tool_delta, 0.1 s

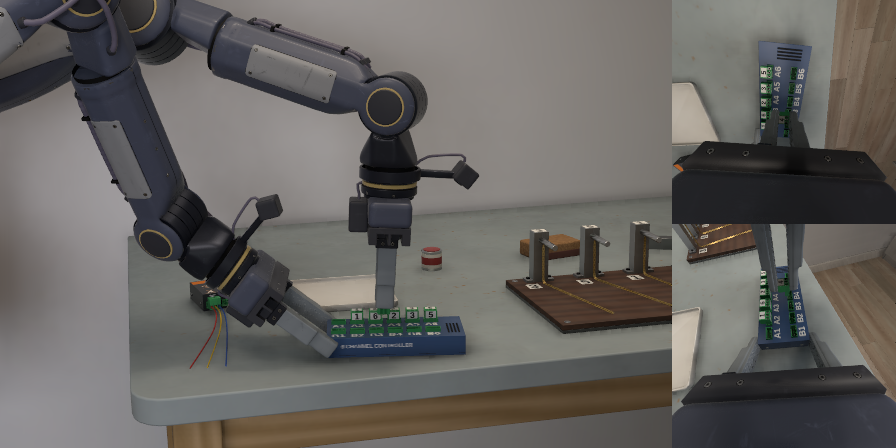R -24 417 1184, 78 62 -2, -2 0 -100, 70. L 46 369 1178, -6 100 0, -1 0 -100, 14. Camera 436, -1 23 97, 100 3 0

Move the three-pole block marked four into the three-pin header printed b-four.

R495501503500499500490 L512506508500500500486
